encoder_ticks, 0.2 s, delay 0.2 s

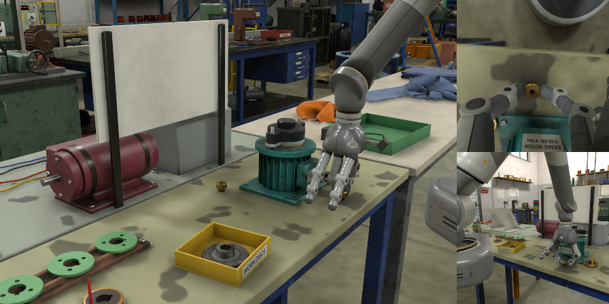R joints 14 34 31 119 -40 40 -97, 510 108 29, 0 1 -100, -58 81 0, 22, tips 0 -25 175, 30 118 162, 0 20 177, -30 117 163. Torso joints 720. Camera -474 720 495, 91 -29 -31, -30 -95 1
2204,2431,2406,3407,1589,2503,941,22,0,-25,175,30,118,162,0,20,177,-30,117,163,720

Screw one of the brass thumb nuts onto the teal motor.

2251,2333,2455,3446,1648,2482,946,7,0,-9,169,30,105,171,0,-3,168,-30,105,171,720
